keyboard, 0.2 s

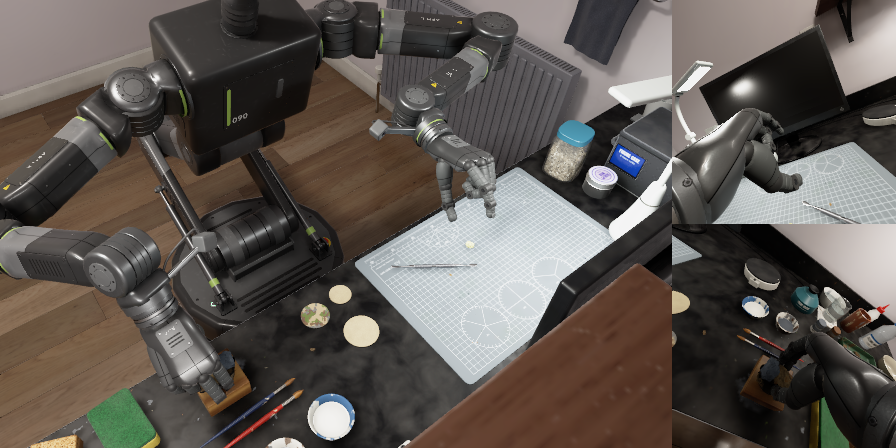R -180 736 365, 9 99 9, 59 2 -81, 29, tips 14 23 125, 24 67 126, 7 67 125, -10 43 56, -22 42 51. L 222 659 618, 21 70 -68, -53 67 53, 47, tips 15 -4 124, 15 -89 124, 6 -44 74, -10 -40 66, -21 -39 60. Camera 794, 0 74 67, 100 0 0

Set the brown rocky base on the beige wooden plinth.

R> f3 x15
